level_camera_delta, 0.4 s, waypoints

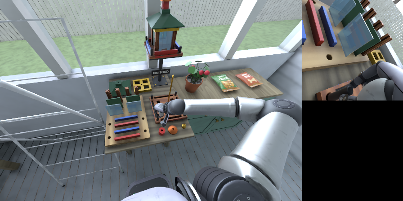R 42 563 342, 0 100 0, -66 0 75, 2, tips 13 30 104, 13 50 105, 5 38 53, -8 36 47. Base. Head -15 51. Camera 1440, 0 78 63, 100 0 0

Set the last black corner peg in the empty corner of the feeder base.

R500506500503500504498t501514495i502487495r500499501 B500500500
